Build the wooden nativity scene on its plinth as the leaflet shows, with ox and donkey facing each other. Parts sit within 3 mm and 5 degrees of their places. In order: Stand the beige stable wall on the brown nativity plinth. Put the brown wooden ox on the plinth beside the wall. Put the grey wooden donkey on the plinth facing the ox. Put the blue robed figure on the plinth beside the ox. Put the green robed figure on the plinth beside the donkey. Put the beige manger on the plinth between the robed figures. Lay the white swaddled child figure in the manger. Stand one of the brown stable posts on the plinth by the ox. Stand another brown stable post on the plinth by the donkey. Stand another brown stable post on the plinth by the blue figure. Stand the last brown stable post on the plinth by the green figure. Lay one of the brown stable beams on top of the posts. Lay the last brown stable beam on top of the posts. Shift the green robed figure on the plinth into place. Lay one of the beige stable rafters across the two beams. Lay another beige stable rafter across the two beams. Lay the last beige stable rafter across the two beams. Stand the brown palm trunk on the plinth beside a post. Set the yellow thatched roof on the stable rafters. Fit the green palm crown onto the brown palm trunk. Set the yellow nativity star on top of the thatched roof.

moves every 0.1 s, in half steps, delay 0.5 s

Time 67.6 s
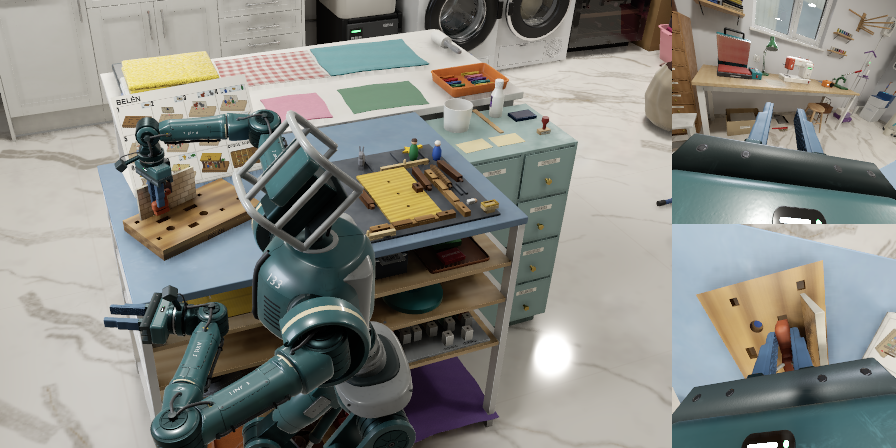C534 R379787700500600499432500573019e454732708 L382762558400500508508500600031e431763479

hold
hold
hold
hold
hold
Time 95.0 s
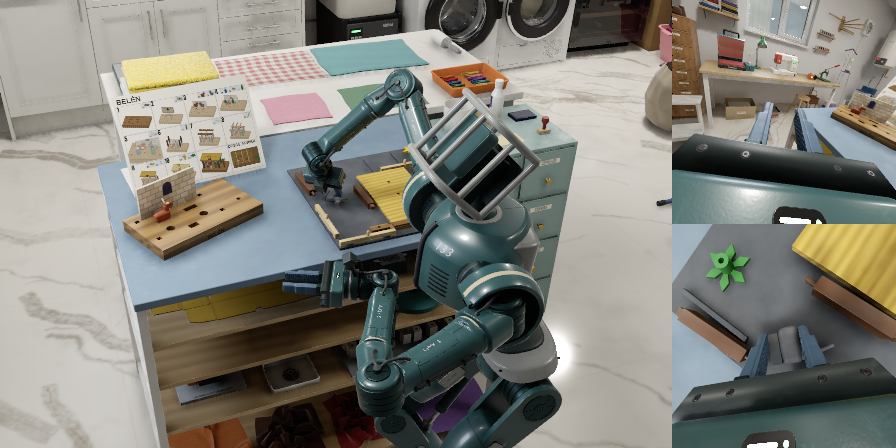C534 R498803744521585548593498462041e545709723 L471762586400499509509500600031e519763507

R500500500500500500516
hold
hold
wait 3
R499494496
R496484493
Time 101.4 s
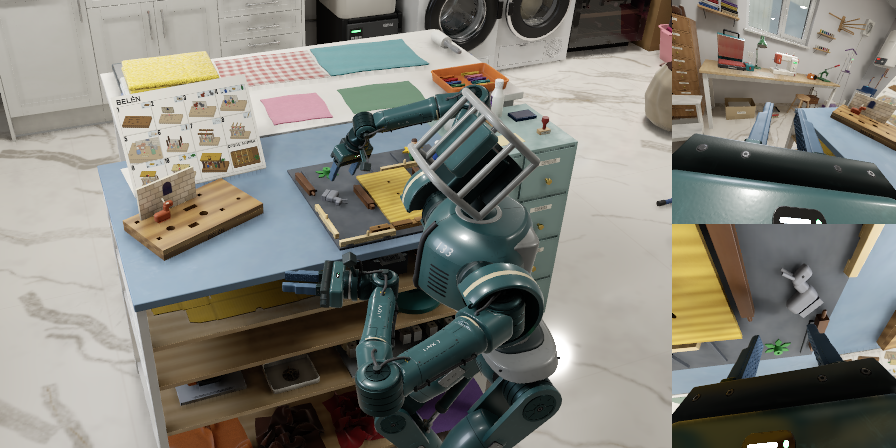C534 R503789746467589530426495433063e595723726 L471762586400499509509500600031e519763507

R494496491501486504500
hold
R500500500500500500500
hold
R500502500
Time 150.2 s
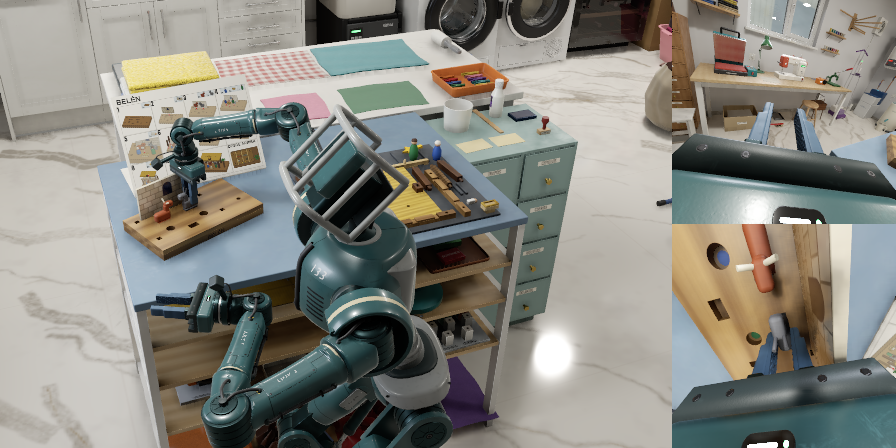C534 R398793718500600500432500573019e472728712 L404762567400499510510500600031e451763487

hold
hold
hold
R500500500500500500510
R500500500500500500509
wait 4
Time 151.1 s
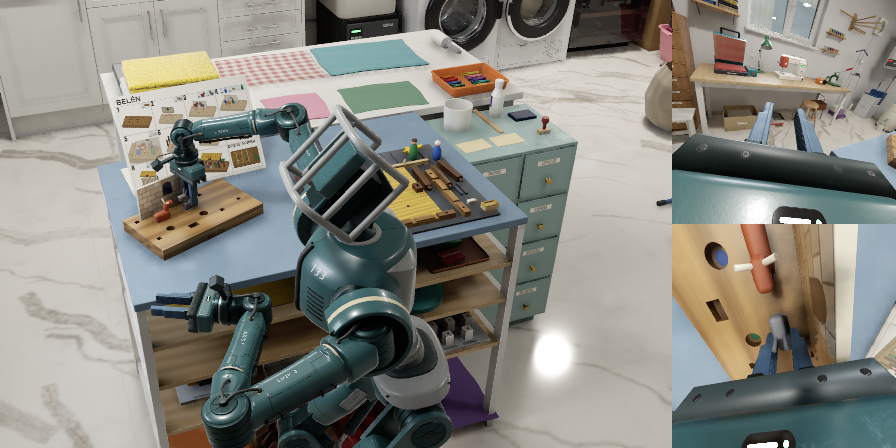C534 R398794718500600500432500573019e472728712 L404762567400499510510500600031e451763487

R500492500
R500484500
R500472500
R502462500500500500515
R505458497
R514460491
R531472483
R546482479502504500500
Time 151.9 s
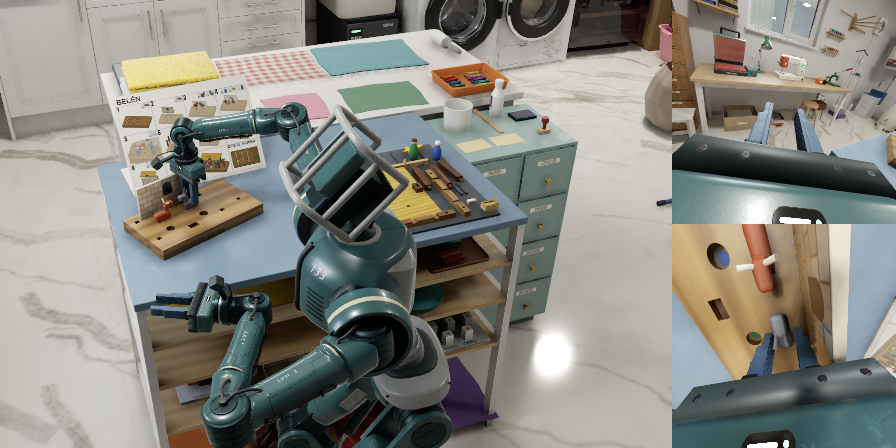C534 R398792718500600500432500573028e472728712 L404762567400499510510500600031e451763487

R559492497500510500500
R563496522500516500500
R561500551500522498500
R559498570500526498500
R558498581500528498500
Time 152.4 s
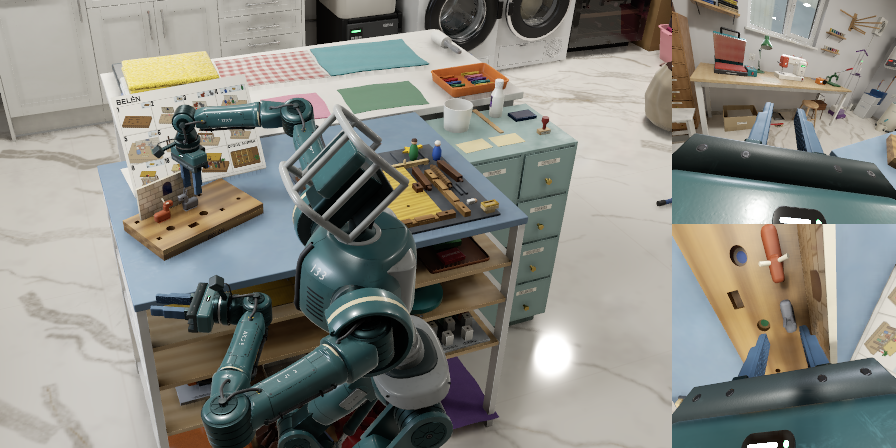C534 R401783716500600500432500573043e477724712 L404762567400499510510500600031e451763487

R558496581500526500500
R553496576500526500500
R549496571500524500500
R537498553500518498500
R525498535500512498500
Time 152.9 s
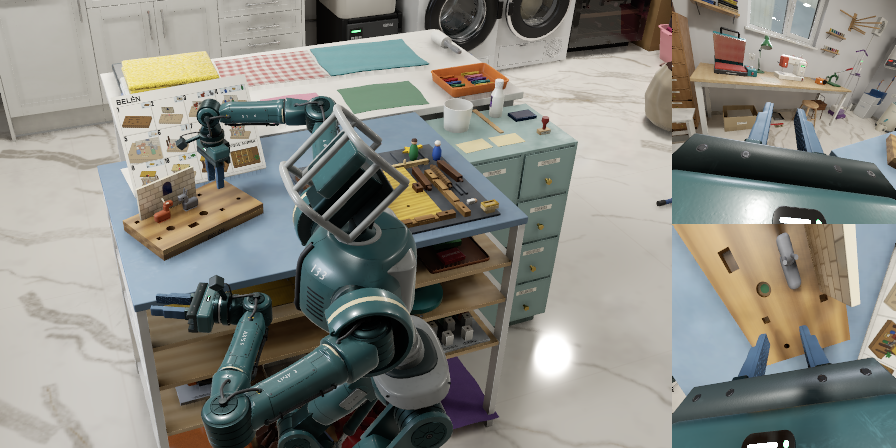C534 R417781724500600500445500584043e492724714 L404762567400499510510500600031e452763487

R512500518502506500500
hold
hold
hold
hold
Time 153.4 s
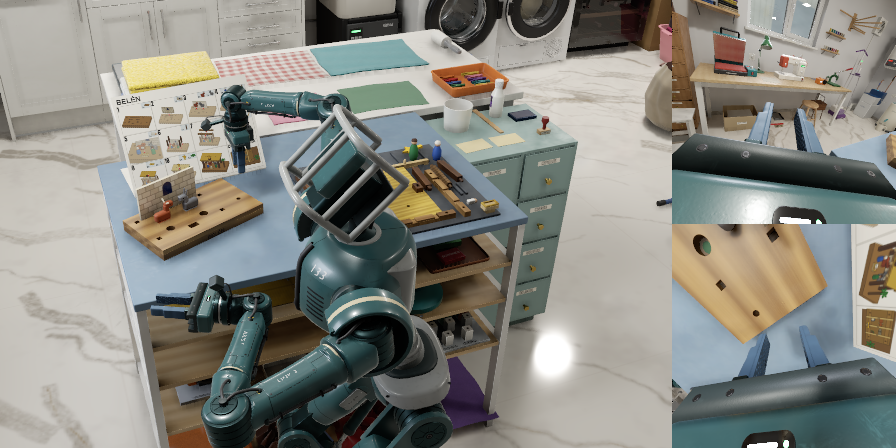C534 R431780744500600500465500594043e500722714 L404762567400499510510500600031e452763487

B497499500
B491499500
B483498500
B476497500
B470495500
B465494500
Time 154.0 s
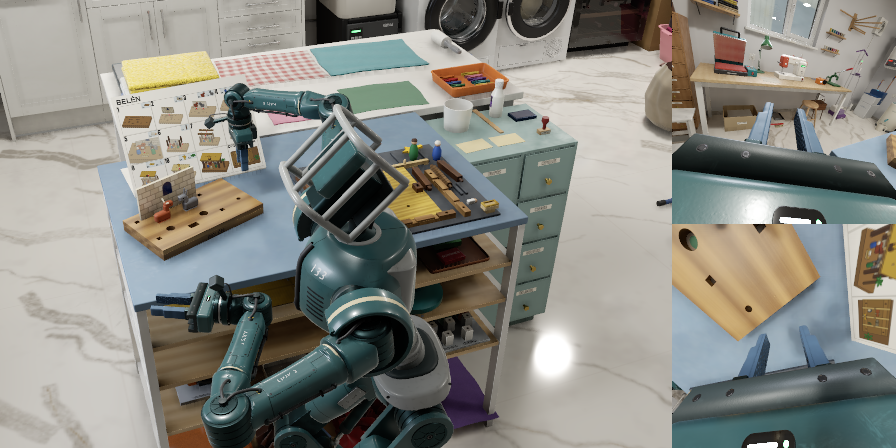C534 R432780746500600501468500595043e501722713 L404762567400499510510500600031e451763487

B459494500
B454494500
B449493500
B444492501
B440491501
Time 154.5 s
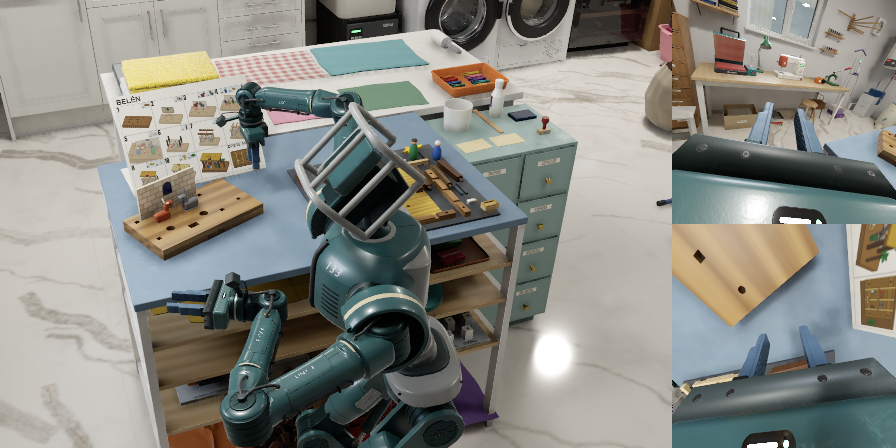C534 R444780750500600501468499595043e514722718 L415762570400500510510500600031e465763491

B437490500
B434490500
B432490500
B430490500
B429490500
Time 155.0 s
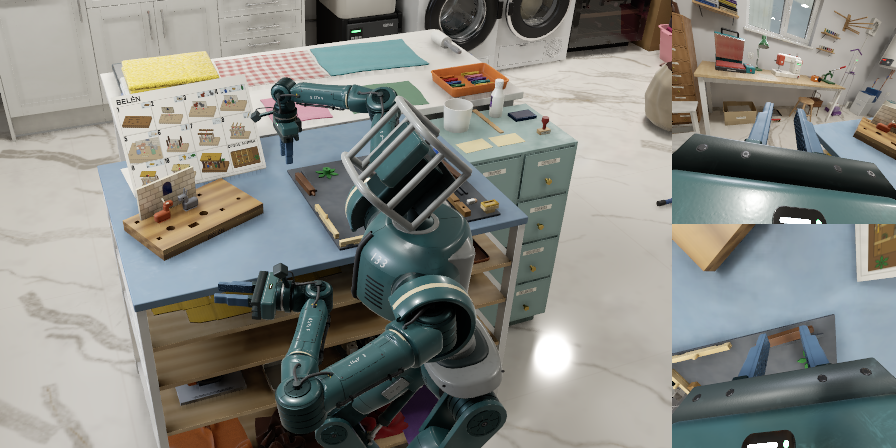C534 R467780757500600501468500595043e535722725 L439762578400500510510500600031e487763498

B429489500
B429489500
B430490501
B432490501
B435490500
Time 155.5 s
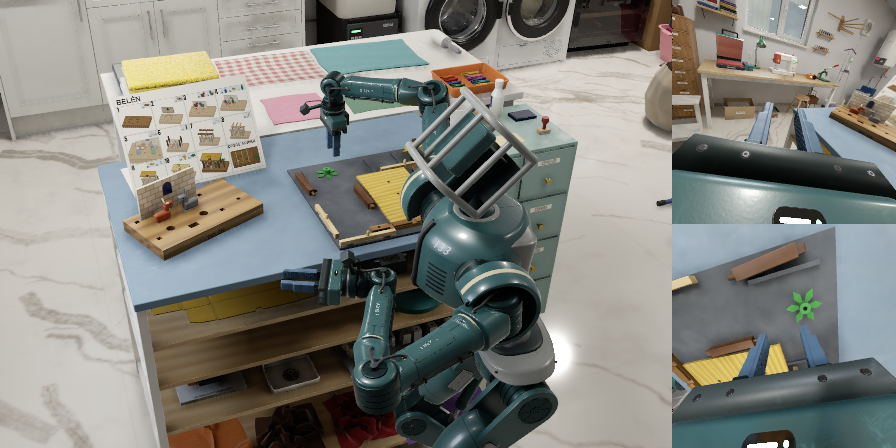C534 R502780769500600501468499595043e571722736 L474762589400499510510500600031e522763510

B438491500
B440492500
B444492500
B449492500
B454493500
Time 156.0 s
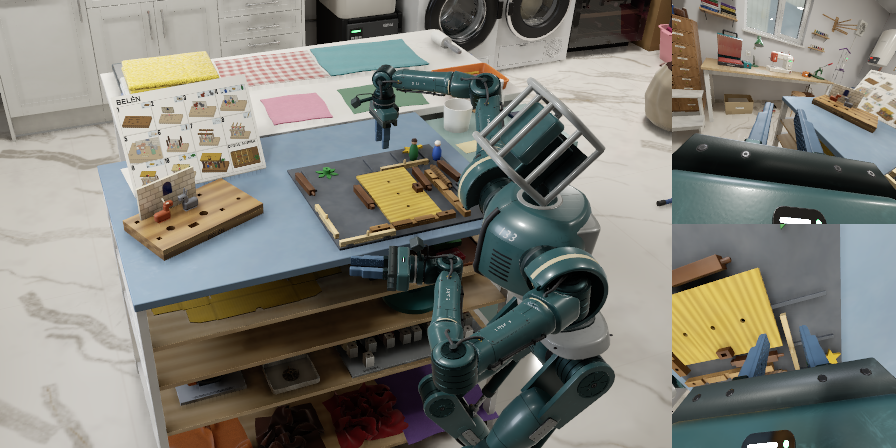C534 R543780782500600501468499595043e614722751 L515762603400499509509500600031e566763524

B459494500
B465495500
B471496500
B478497500
B484497501
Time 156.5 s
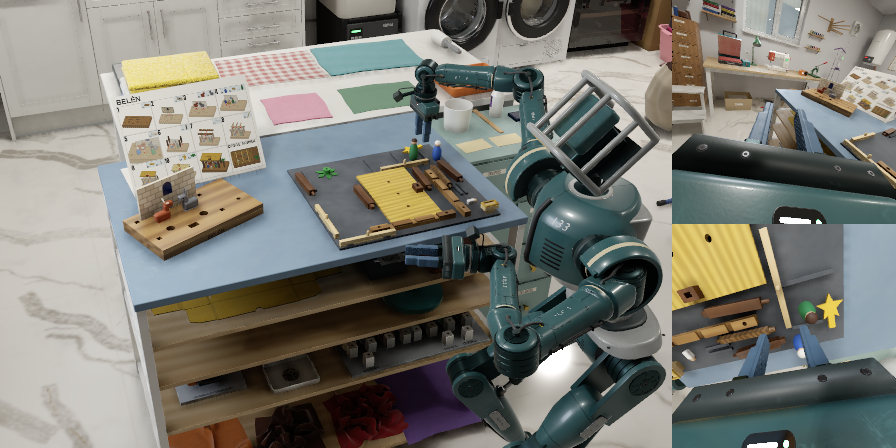C534 R573780792500600500468500595043e643722760 L545762613400499509509500600031e595763534

B491498501
hold
hold
hold
hold
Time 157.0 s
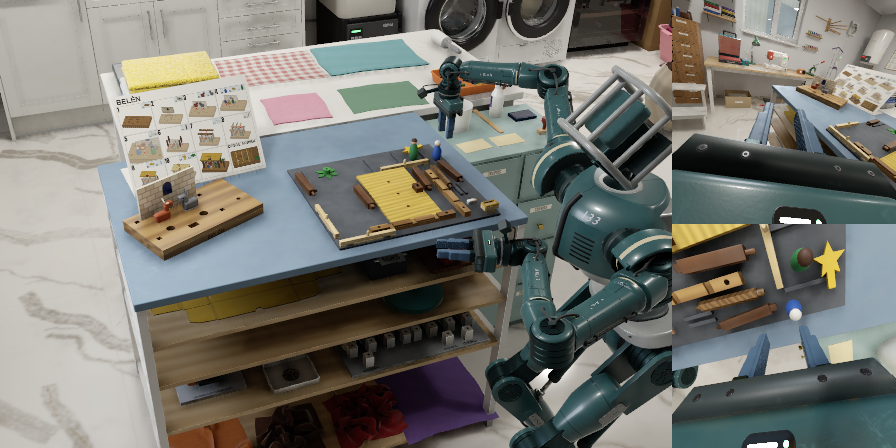C534 R588780797500600500468500595043e656722764 L560762617400499509509500600031e607763538

R495506503
R485514506
R476522510500498500500
R470526513
R474522512498498500500
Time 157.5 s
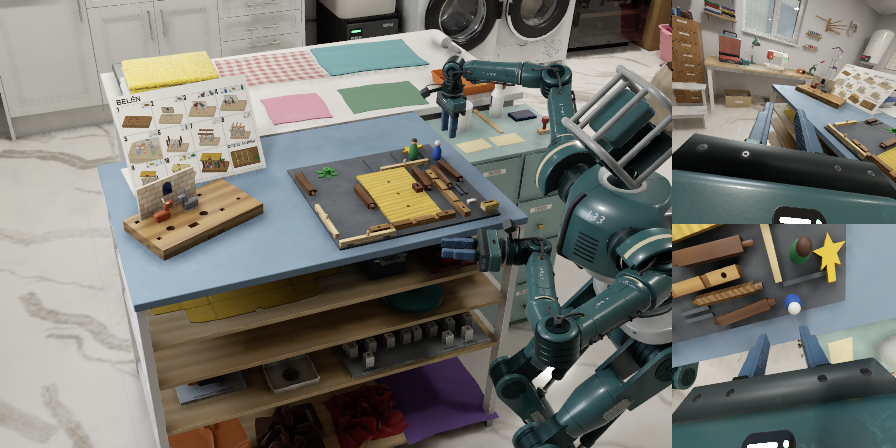C534 R589780797500600501467499595043e658722765 L562762618400500509509500600031e610763538

R481516508
R491508504
hold
hold
hold
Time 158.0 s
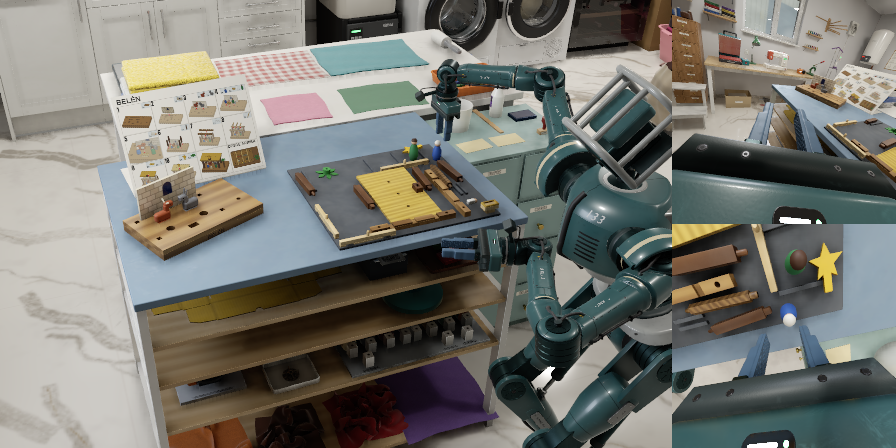C534 R585784800500600500467500594043e653726767 L562762618400499509509500600031e610763538

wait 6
R500510502
R500520502
R500532500
R500538500
R500536500
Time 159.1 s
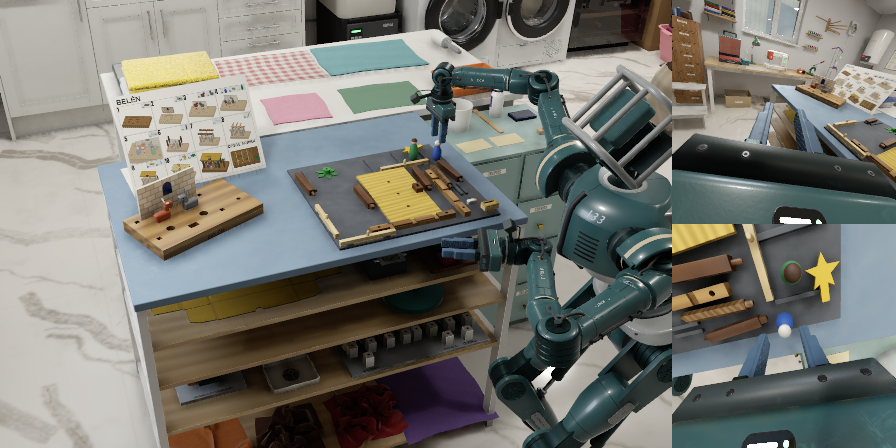C534 R582787801500600500466500594043e650728768 L562762618400499509509500600031e610763538

R500530502
R500520502
R500510500
R500504500
hold
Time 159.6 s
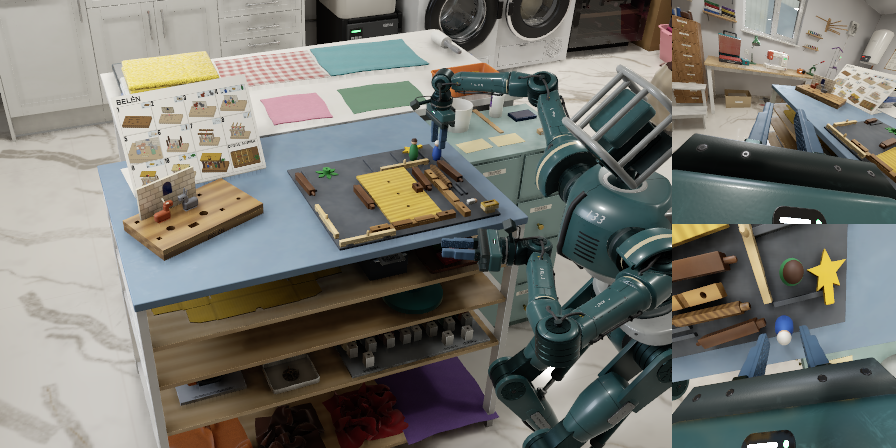C534 R582793801500600500466500594043e650730768 L562762618400499509509500600031e610763538

hold
hold
R500500500500500500460
R500500500500500500460
R500500500500500500460
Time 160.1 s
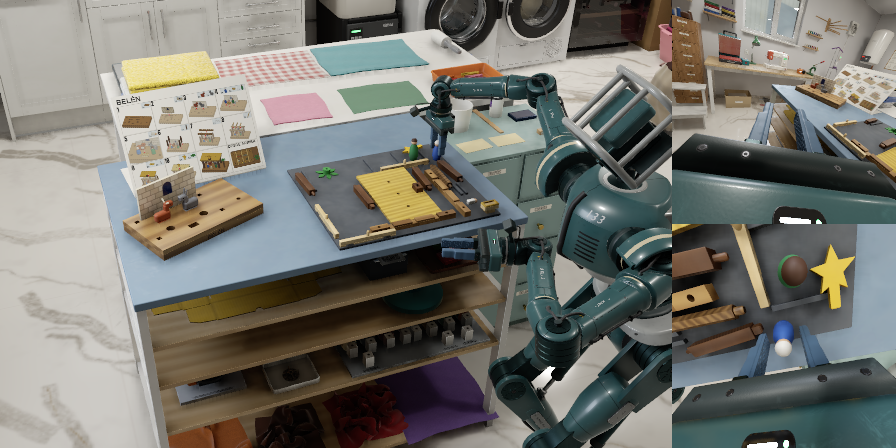C534 R583798801500600500466500594043e649731769 L562762618400499509509500600031e610763538

R500500500500500500467
hold
hold
hold
hold
R500492500
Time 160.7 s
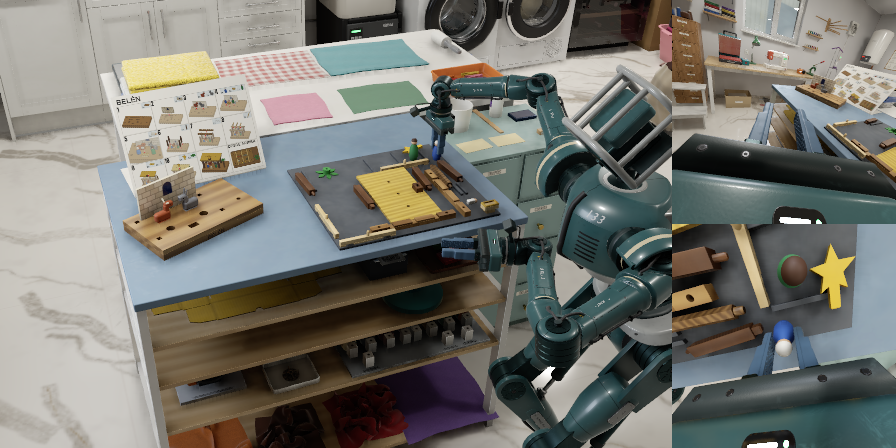C534 R583798801500600500466500594027e649731769 L562762618400499509509500600031e610763538

R500480498
R494468491500498500500
R487464480500496500500
R474468461502492500500
R460472444500488500500
R449478430500484500500
R445484422500482500500
R444484419500482500500
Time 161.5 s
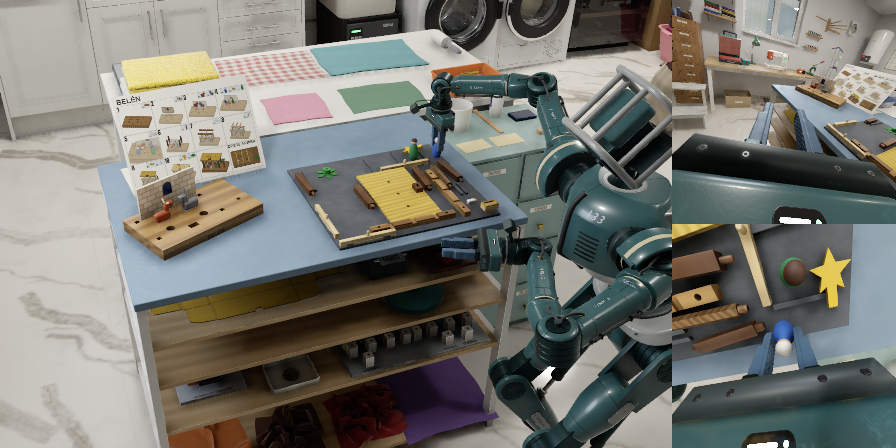C534 R582794800500600500465500594027e650730768 L562762618400499509509500600031e610763538

R442484419498484500500
R443484421499484502500
R443482421500484502500
R442480417500482502500
R442482417498482500500
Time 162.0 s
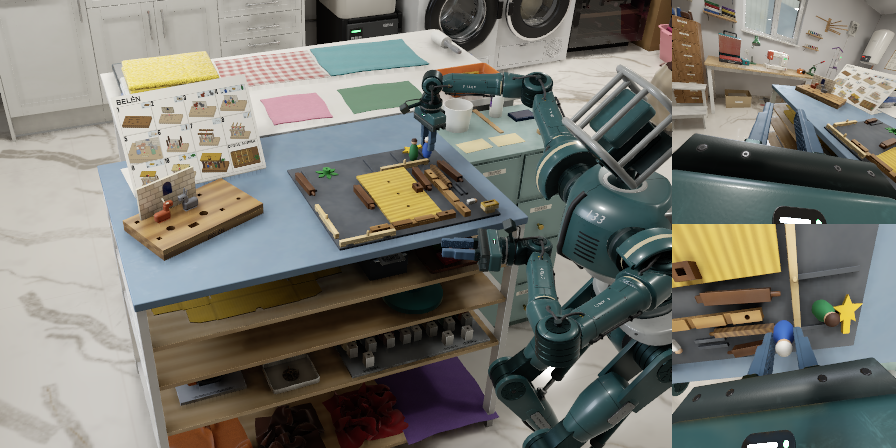C534 R571787784500600500454500589027e644730768 L562762618400499509509500600031e610763539

R445484420498484500500
R448484428499484502500
R461486445499488502500
R473490465499492502500
R486496483
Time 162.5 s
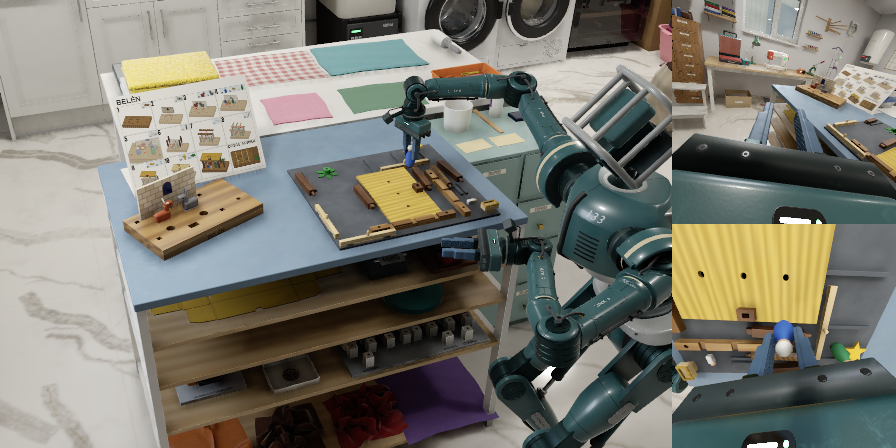C534 R556782762500600501441499581027e631726764 L562762618400499509509500600031e610763539

hold
hold
hold
B501500500
B504501500
